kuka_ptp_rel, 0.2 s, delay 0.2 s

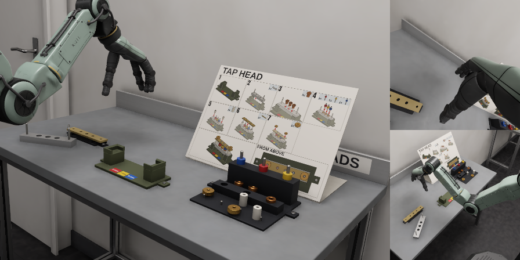R joints -18 29 102 -11 -96 13, 692 176 184, 0 0 -100, 100 0 0, 115, tips 19 -13 148, 27 125 149, 5 126 150, -16 126 145. Torso joints 676. Camera -70 -858 453, 69 66 -29, 71 -71 6

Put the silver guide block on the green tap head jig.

PTP_REL {A1 -1.97, A2 -2.61, A3 2.19, A4 0.95, A5 0.57, A6 -1.06}
GRIP(95.9)
SET_thumb({thumb_x 0.2, thumb_y 6.8, thumb_z 0.1})
SET_index({index_x -0.1, index_y -7.1, index_z -0.3})
SET_middle({middle_x 0.0, middle_y -7.7, middle_z 0.0})
SET_ring({ring_x 0.1, ring_y -6.9, ring_z 0.0})
